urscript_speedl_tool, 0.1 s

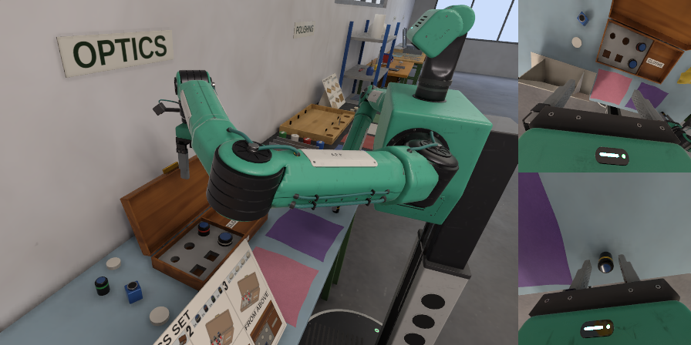R 399 791 1171, -2 100 0, 46 1 89, 53. L -144 393 741, 0 100 0, 32 0 95, 110. Base. Camera 829, 3 48 88, 100 -6 0

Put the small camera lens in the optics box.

speedl(in_tool([0.000, -0.002, 0.033, 0.00, 0.00, 0.00]), a=5) # right
rq_move(133) # right
speedl(in_tool([0.000, 0.000, 0.000, 0.00, 0.00, 0.00]), a=5) # left
rq_move(0) # left
set_base([0.000, 0.000, 0.00])
